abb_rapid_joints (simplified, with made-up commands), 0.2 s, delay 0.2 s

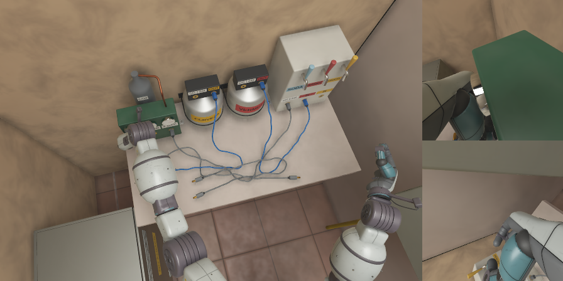R joints 17 -24 -5 126 -31 -57 139, 696 -124 359, 95 18 25, 31 -61 -73, 17, tips 24 32 133, 25 85 136, 9 54 93. L joints 52 38 1 48 4 -83 89, 738 791 71, 31 -15 -94, 31 -92 25, 1, tips 20 -42 133, 27 -72 136, 9 -56 80. Torso joints 561. Base. Camera 312 420 1243, 36 3 -93, 9 -100 0
T_ROB_R: MoveAbsJ [17.4,-23.7,-5.2,125.8,-31.2,-56.9,138.8], v10, fine, tool0;
T_ROB_R: g_MoveTo 16.9;
T_ROB_R: Set_thumb [24.4,32.0,133.1];
T_ROB_R: Set_index [25.4,84.7,135.6];
T_ROB_R: Set_middle [8.5,54.0,93.2];
T_ROB_L: MoveAbsJ [52.2,38.1,1.1,47.8,4.4,-83.3,89.1], v10, fine, tool0;
T_ROB_L: g_MoveTo 1.4;
T_ROB_L: Set_thumb [20.3,-42.2,133.4];
T_ROB_L: Set_index [26.7,-72.5,136.5];
T_ROB_L: Set_middle [9.0,-55.6,79.6];
Set_torso [560.5];
Set_base [0.0,0.0,0.0];

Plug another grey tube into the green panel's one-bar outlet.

T_ROB_R: MoveAbsJ [17.5,-23.7,-5.1,125.4,-31.2,-56.8,138.9], v10, fine, tool0;
T_ROB_R: g_MoveTo 17.0;
T_ROB_R: Set_index [25.2,85.0,135.7];
T_ROB_R: Set_middle [8.6,54.0,92.4];
T_ROB_L: MoveAbsJ [54.2,37.6,0.4,45.0,3.7,-81.9,89.6], v60, fine, tool0;
T_ROB_L: g_MoveTo 0.0;
T_ROB_L: Set_thumb [26.6,-64.2,120.4];
T_ROB_L: Set_index [31.7,-49.3,121.4];
T_ROB_L: Set_middle [9.0,-55.6,78.6];
